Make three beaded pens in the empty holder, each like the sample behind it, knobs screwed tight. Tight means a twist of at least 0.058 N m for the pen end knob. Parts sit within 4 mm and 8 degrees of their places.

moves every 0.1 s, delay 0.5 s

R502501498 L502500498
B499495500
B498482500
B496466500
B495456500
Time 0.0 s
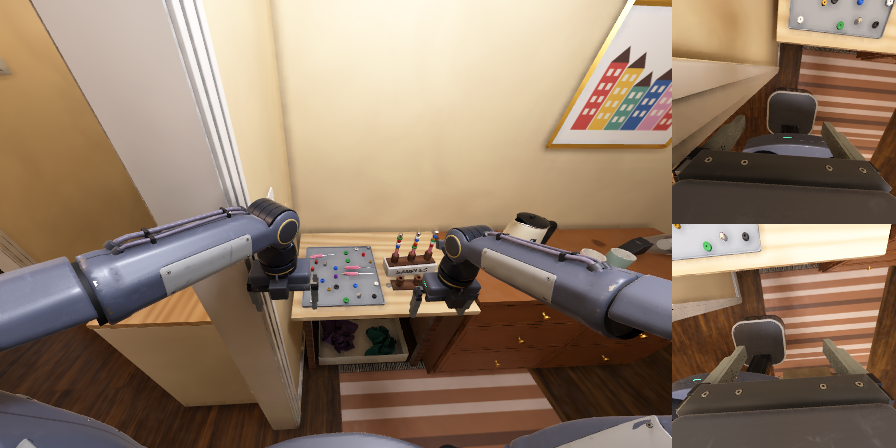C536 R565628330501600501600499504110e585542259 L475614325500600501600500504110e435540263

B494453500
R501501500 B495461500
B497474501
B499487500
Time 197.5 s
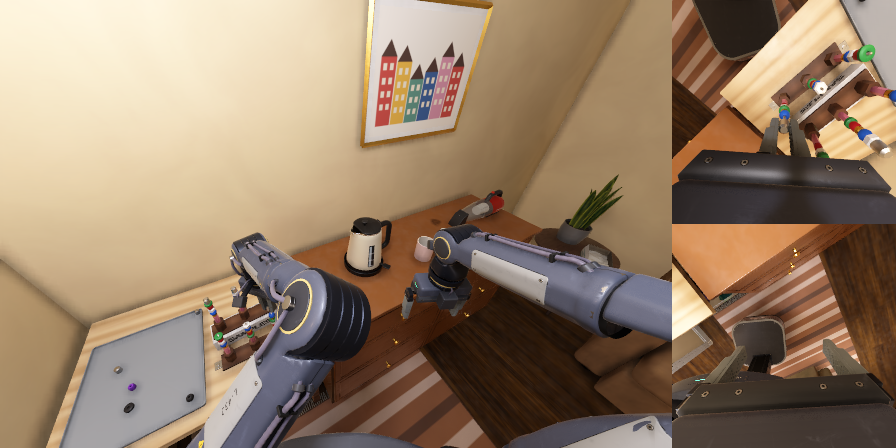C537 R558630329500600500600500504110e577542259 L451649347500600499405500532015e495565289

hold
L499500499
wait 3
L499502499501500500500
L499504501
L499505501
L499505500
L500505499
L500506499
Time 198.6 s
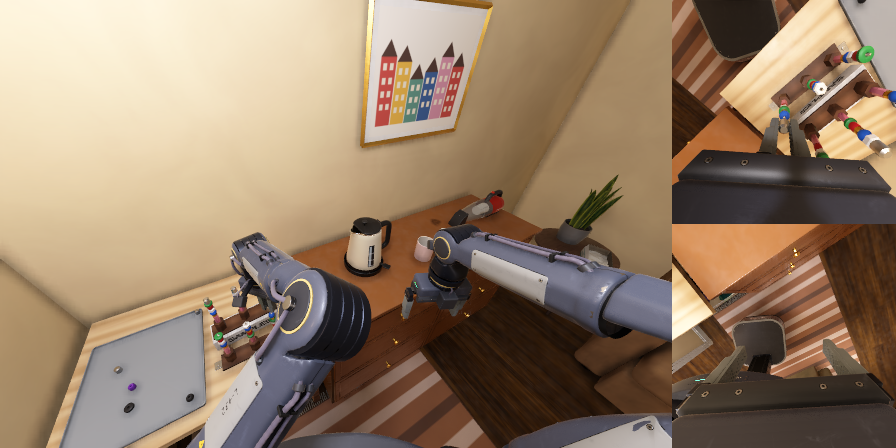C537 R558630329500600500600500504110e577542259 L451649347500600499405500532015e495565289

L499506499
L499506499
L500505499
L500505499
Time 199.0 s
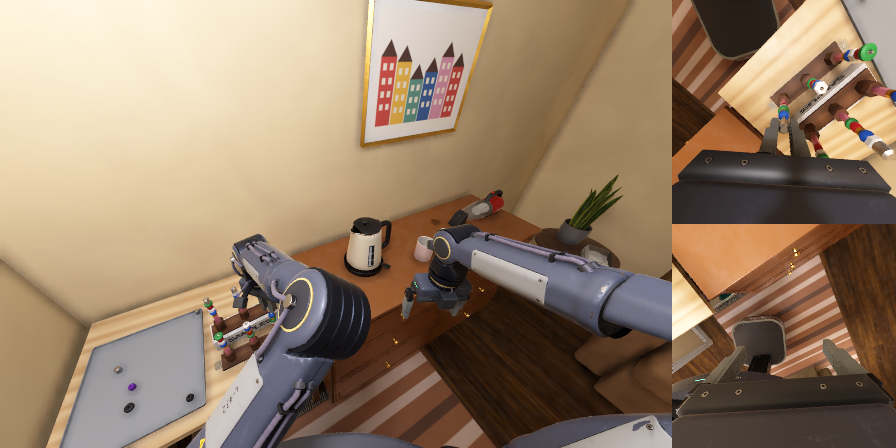C537 R558630329500600500600500504110e577542259 L451651347500600500405500532015e495565290

L499505499
L499505499
L499505499
hold
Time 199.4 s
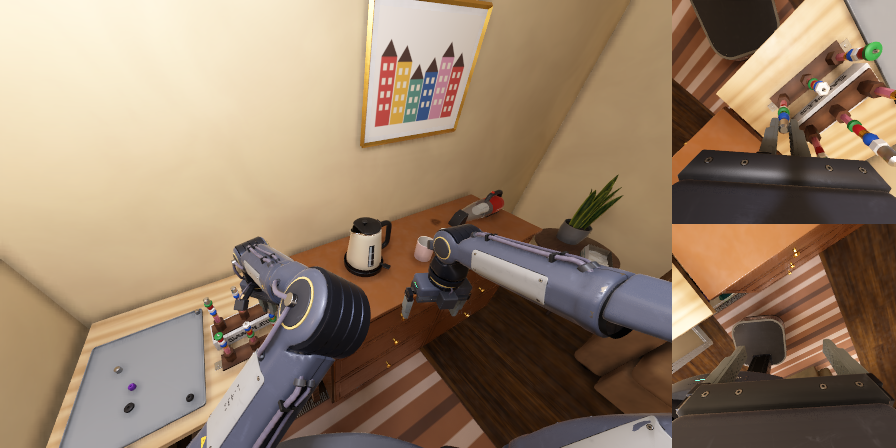C537 R558630329500600500600500504110e577542259 L451653347500600500405500532015e496566290

L499501499
hold
hold
hold
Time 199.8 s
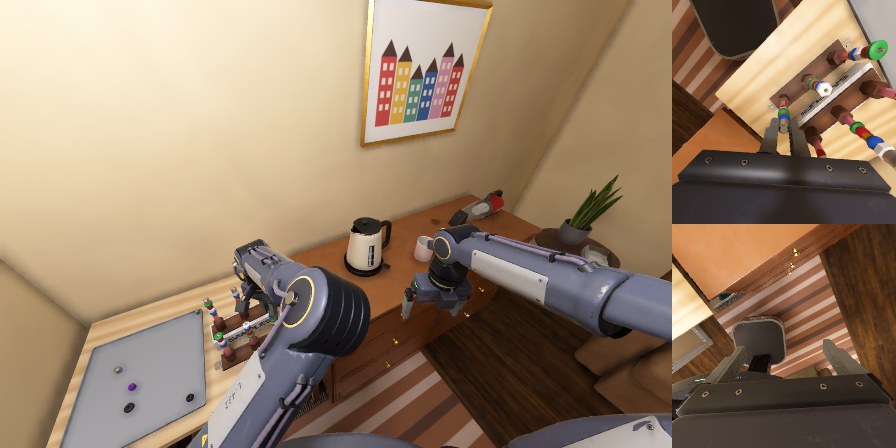C537 R558630329500600500600500504110e577542259 L451655347500600500405500532015e495567291

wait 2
L499501499500508500500
L499501499500526500500
L499501499501541500500
L499502498501547500500
L499502498500547500500
L499502499500546500500
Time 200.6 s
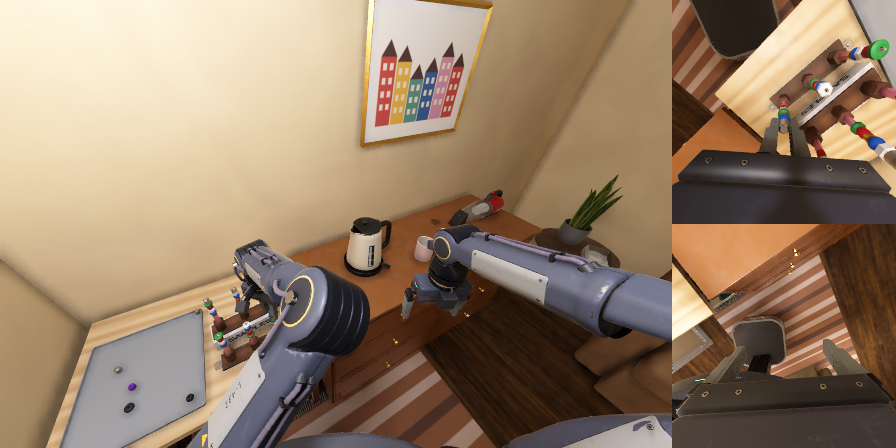C537 R558630329500600500600500504110e577542259 L451655347500600500406500534015e495566291

L499501499500547500500
L499501499500548500500
L500502499500547500500
L500502498499547500500
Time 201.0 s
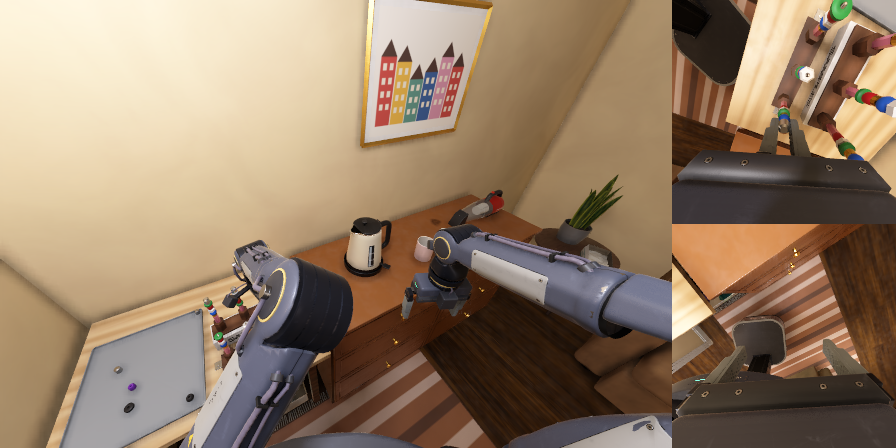C537 R558630329500600500600500504110e577542259 L451655347500600501442500582015e486559289

L499501498499546500500
L499501499500546500500
L499502499500548500500
L499501498500548500500
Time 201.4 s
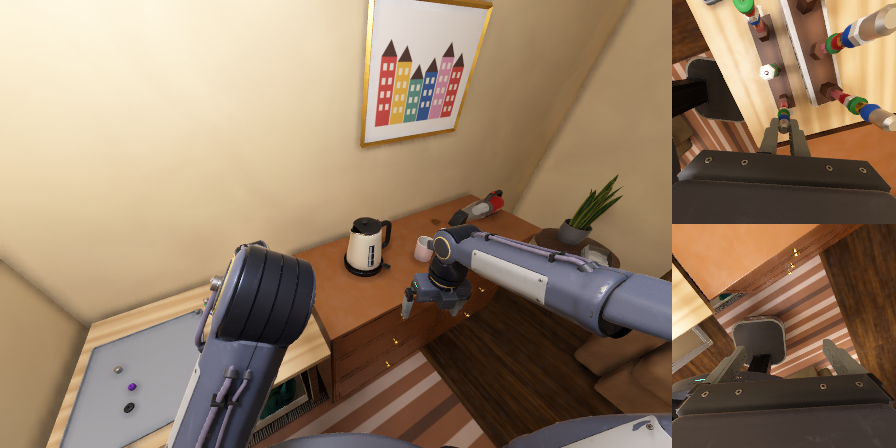C537 R558630329500600500600500504110e577542259 L451655347500600501511499599015e476553288

L499501498500547500500
L499502498499546500500
L499501499499548500500
L499501499500547500500
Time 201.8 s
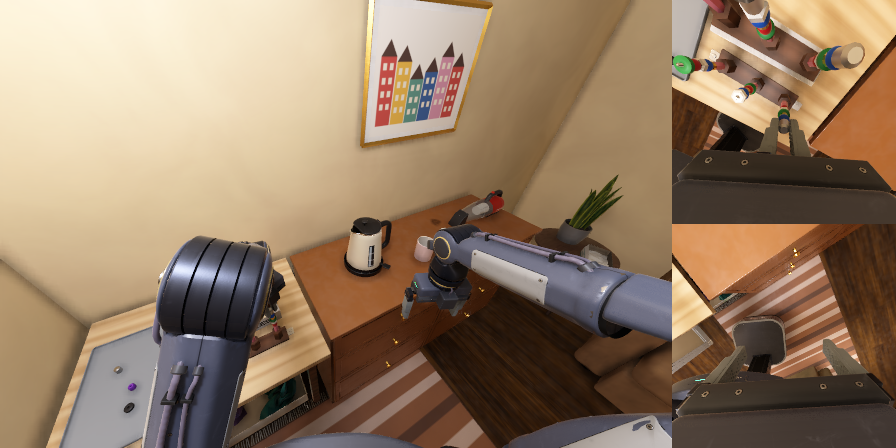C537 R558630329500600500600500504110e577542259 L451655347500600500573500569015e465549288

L500502499500547500500
L500502499500547500500
L499501499500546500500
L499501499500548500500
